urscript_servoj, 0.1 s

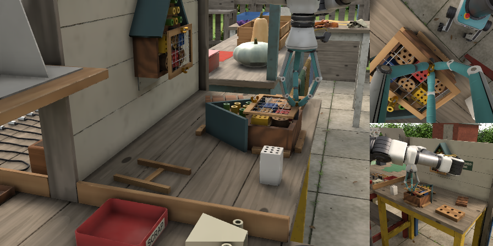R joints 52 69 -54 130 -101 98 158, 331 -247 973, 1 0 -100, 21 98 0, 9, tips 0 -12 199, 9 5 199, -9 5 199. Torso joints 420. Base. Camera 738 820 1310, -9 -94 -34, -99 10 -2
servoj([0.9043, 1.2087, -0.9390, 2.2757, -1.7619, 1.7095, 2.7611])
rq_move(242)
set_thumb([0.000, -0.012, 0.199])
set_index([0.009, 0.005, 0.199])
set_middle([-0.009, 0.005, 0.199])
set_torso([0.420])
set_base([0.000, 0.000, 0.0000])

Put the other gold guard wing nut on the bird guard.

servoj([0.8964, 1.2075, -0.9326, 2.2721, -1.7640, 1.7104, 2.8878])
rq_move(255)
set_thumb([0.000, -0.001, 0.195])
set_index([0.001, 0.000, 0.196])
set_middle([-0.001, -0.008, 0.194])
set_base([0.000, 0.000, -0.0002])
